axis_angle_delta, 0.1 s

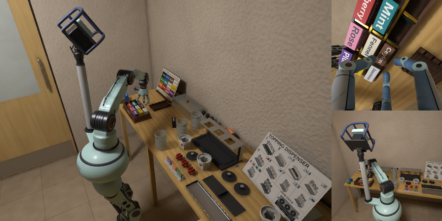R 435 480 101, -9 0 -100, 99 3 -9, 42, tips 0 -36 147, 22 13 145, -23 12 145. Base. Camera -182 -1234 1130, 37 77 -53, 89 -46 -5

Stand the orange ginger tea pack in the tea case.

position: 2.0 -3.9 1.9; rotation: -0.04 -0.38 -0.92 0.8; gripper: 4.7; thumb: 0.0 0.3 0.0; index: 0.5 0.3 0.1; middle: -0.4 0.3 0.1
base: 0.0 0.0 0.0
